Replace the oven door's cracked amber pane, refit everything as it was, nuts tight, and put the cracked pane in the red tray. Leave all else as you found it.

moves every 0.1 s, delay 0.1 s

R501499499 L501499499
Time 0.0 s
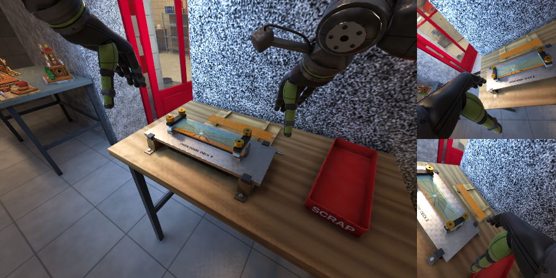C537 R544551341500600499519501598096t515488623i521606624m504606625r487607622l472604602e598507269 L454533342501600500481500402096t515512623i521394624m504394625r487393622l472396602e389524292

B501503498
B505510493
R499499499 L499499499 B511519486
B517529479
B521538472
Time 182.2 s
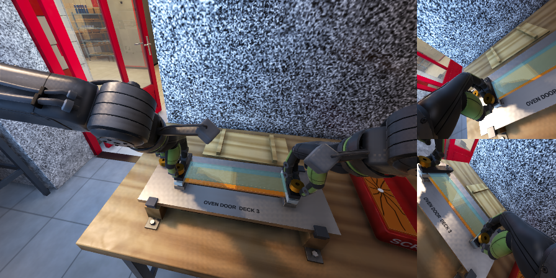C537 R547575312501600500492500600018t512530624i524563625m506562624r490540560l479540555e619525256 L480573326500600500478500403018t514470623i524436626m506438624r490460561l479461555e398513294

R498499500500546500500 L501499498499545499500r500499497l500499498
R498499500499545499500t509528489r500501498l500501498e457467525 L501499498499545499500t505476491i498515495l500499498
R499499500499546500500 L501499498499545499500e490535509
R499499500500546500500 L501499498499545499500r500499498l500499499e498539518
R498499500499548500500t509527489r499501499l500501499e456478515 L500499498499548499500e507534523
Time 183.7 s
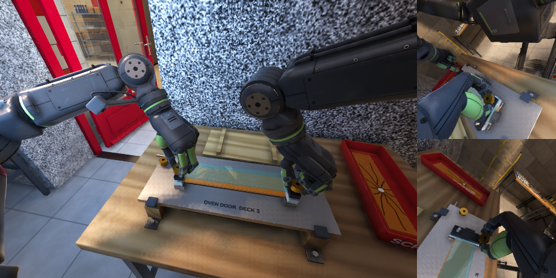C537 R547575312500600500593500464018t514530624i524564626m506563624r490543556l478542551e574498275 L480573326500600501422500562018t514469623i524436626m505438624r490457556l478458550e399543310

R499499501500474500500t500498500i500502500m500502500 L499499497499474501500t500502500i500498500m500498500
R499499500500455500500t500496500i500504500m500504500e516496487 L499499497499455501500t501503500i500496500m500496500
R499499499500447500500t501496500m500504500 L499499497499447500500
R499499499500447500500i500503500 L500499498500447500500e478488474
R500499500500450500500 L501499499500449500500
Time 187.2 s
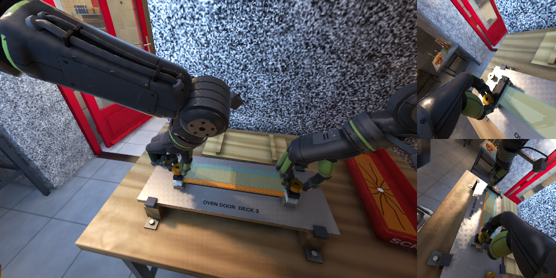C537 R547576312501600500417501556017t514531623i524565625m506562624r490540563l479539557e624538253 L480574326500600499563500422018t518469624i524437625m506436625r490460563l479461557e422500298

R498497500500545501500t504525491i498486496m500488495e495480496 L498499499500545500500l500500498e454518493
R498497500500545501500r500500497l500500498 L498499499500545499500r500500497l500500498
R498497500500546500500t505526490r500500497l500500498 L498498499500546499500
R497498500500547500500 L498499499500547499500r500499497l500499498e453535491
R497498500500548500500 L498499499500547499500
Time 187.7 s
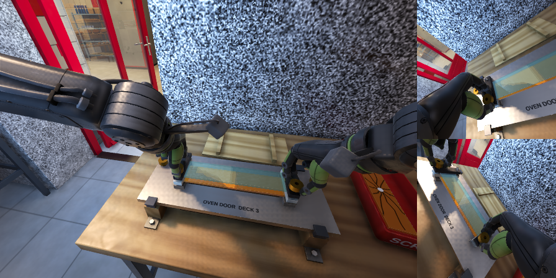C537 R547575312500600499487501599017t513530624i524564625m506561624r491540559l479539553e618525257 L480574326499600499482499402018t517469624i524438625m507436625r491460559l479460554e397514294

R497498501500548500500t506527490r499501498l500501499e463465530 L498499499500547499500
R497498501500546500500e458463526 L499499500500545499500t500473489r499499499l500499498
R497498501500545500500 L499499500500544499500e484533502
R497498501499546500500t508527489r500501499l500501499e457476523 L499498501499545499500i498513496r499499499e491538511
R498498501499547500500 L499498501499546499500t500477492i498511497m499513495r500499499l500499499e499539518
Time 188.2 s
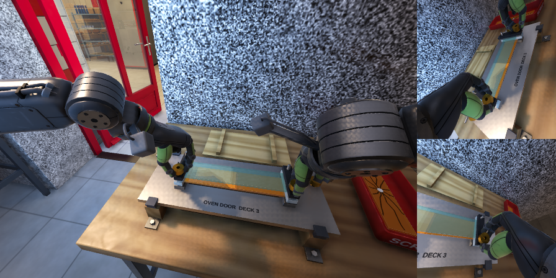C536 R547575312499600500568501573017t512530624i524563625m506562624r490541557l479540552e598509270 L480574326499600500413499450018t515469624i524438625m507436625r490459557l478459551e386533295

R498498502499549500500e455477514 L499499501500548499500t499480494i498509498m499511496e508531522
R498498502499551500500r500502499l500501499e451473506 L500499501500551499500t499477492i498510497m499512495r500498499
R498498502500553500500e452476503 L500499501500554500500t500474490i498512496m499514494
R499498502500554500500e461486506 L500499501500554500500t500472489i498513495m499515494
R499498502500539500500 L501499501500539500500m500515493
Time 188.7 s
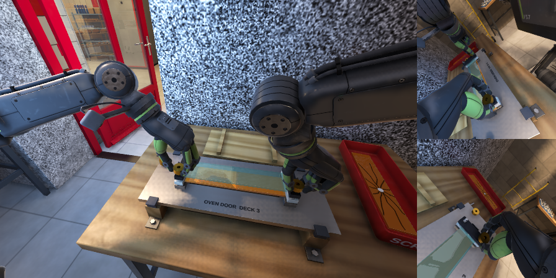C536 R547575312500600500600500498017t513531623i524564625m506562625r490543556l478542551e579499274 L480574326500600500405500532018t515470625i524438626m506436626r490457556l478458550e393542306

R499498502500517501500t509526490 L501499500500517500500i498513495
R500498502500504501500 L501498500
L501498500500500501500m499515494
R500498502t508523492i497487496m500489496 Lt500481494i499508498m499511496
R500498502500499501500t503511497i499494498m500495498 L501498500500498501500t500492498i499503499m499505498
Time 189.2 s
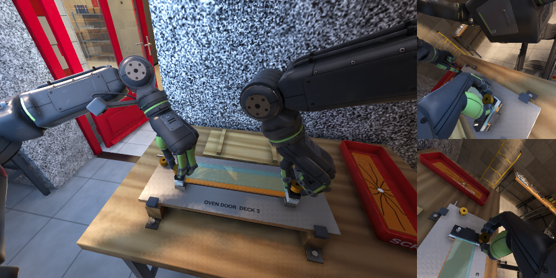C536 R547575312500600500593500463017t513531623i524565625m506562625r490543556l478542550e574498276 L480574326501600500422501563018t514470624i524438625m507436626r490457556l478458550e399543311

R500498502500496501500t500499500i501500500m500501500 L501499500500496501500t500501500i500499500m501500500
R500498502500480501500t500498500i501502500m500503500 L501499500501481500500t500502500i500498500m500498500
R500498502500459500500t500496500i500504500m500504500 L501499500501460500500t500504500i500496500m500496500
R500499500499448500500e522498484 L500499499500449501500t500505499i499495499m499496499r500501502l500501501
R500499498500447500500i500502500 L500499499500447500500t501503499i499496499r500502506l501502505e477489473
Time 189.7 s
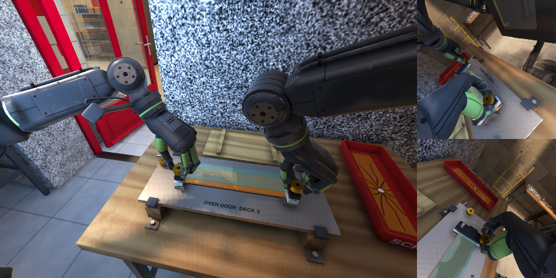C537 R547575312500600500600500494024t513528624i525567625m505567626r490543556l478542550e577498273 L480574326500600500406500535024t514472625i525434626m507432626r490457556l478458550e393543306

R500499498500449500500 L501499498500449500500t501501500m500500499r500502504l500502504
R501499498500452500500 L502498498500452500500i500499500m500501500r500502507l501502506e491484484
R502499499500454500500 L502499499500453500500l500500503
R502499500501455500500e542520479 L501499499500454500500r500501505l500500503
R501499500501455500500t501499500r500499502l500499501 L501499499500454500500i500501501r500500502l500500502
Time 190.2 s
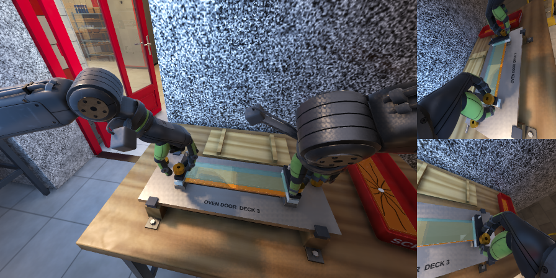C537 R547575312499600499563501578027t513526624i525569625m505567625r490543556l478542550e597502263 L480574326500600500417500445030t515475624i524431625m507431625r490460563l478461557e386535296

R501500499500453499500 L501499500500452500500
R502500499500451499500 L501499500500450501500r500500501e535466515
R503499500500453500500r500500501l501500501e533536478 L501499500500452501500l501500501
R502499500500456501500r500500501l501500501 L501499500500455501500
R500499500500457500500 L500499500500456500500e545468508
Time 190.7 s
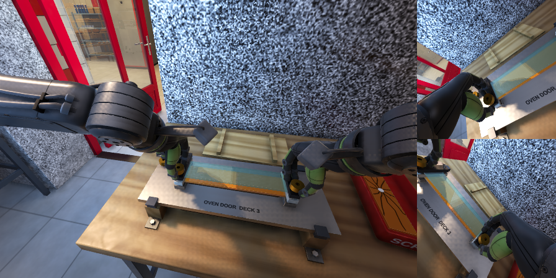C537 R547575312501600499479501598028t514525624i525569625m505567625r490542558l478541552e618519251 L480574326500600500490500400029t515475625i524432626m506431625r490460566l478461559e400520302

R500500500500457500500l500500501e513533503 L499499500500456500500
R500500500500456500500m501501500r500498503l500498502e510539513 L499499500500456501500
R500500500500454500500t501500500i499500500r500499504l501498503e504539522 L500500499500454501500e544479501
R499500500500450500500l501499505 L499500499500451501500e546472491
R499500499501447500500r500500503 L499499500500448500500e544474488
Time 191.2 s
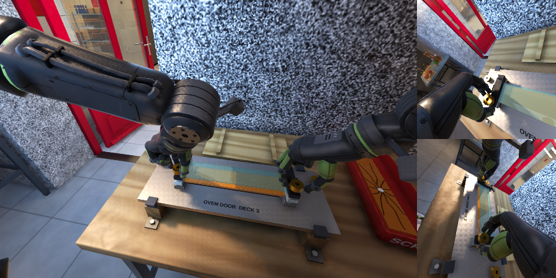C537 R547575312501600499414501550028t514525624i524569625m506568625r490541561l478539554e624538255 L480574326500600500568500427029t515475625i524432626m506431625r490460566l479461559e424506304

R498500499501446500500 L498499500500446500500e539483490
R498500499501456500500r500500502l500500502 L498499499500456500500
R498499499500477500500t500500501r500500502 L499499499500478500500
R498498499500493500500 L499499499500494500500
Rl500500501 L499499498
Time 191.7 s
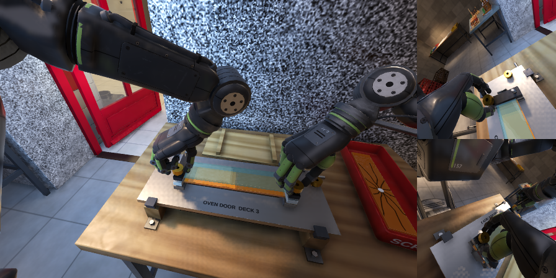C537 R547575312500600500404500473029t515525624i524569625m506568625r490541564l479539559e617543269 L480574326500600500600500498029t515475625i524432626m506431625r490460566l479461559e440498300

Rr500499501
hold
Rt500506500i500495500m500496500 Lt500495500i500506500m500505500
R499500499500502500500m500495500 L499499499500502499500t500494500
R499500499500506500500t500506500i500495500 L499499498500506499500i500507500m500505500
